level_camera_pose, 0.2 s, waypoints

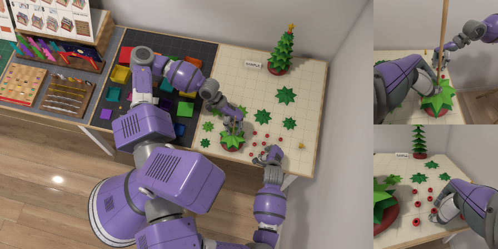R 224 1416 414, -33 89 32, 70 0 71, 14, tips 15 26 125, 15 67 126, 7 44 74, -10 40 66. L 90 1336 479, -5 82 -57, -100 0 8, 4, tips 17 -34 125, 16 -61 125, 7 -45 63, -10 -43 56. Base. Camera 1437, -7 93 36, 100 8 0
R556854353467589532570500571014t500500500i500500500m500500500r500500500 L523834370495582443400500508004t500500500i500500500m500500500r500500500 B500500500

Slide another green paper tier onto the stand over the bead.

R556855354467589532570500571007t500505500i500493500r500500499 L524833372495582443400500508006i500498500 B500500499
